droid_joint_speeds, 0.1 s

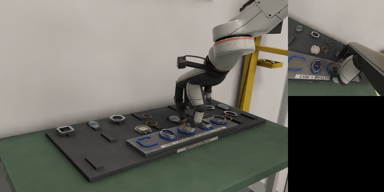R joints -52 22 115 -71 38 93, 490 406 45, 2 1 -100, 100 1 2, 13, tips 25 43 154, 25 90 156, 9 64 89, -15 61 80, -31 60 72. Torso joints 523. Base. Camera -234 758 370, 91 -28 -30, -28 -96 5

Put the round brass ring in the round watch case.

[-0.03, -0.01, 0.01, 0.01, 0.03, 0.00, 1.00, 0.000, 0.000, 0.000, 0.000, 0.000, 0.000, 0.000, 0.000, 0.000, 0.000, 0.000, 0.000, 0.000, 0.000, 0.000, 0.000, 0.000, 0.000, 0.00]
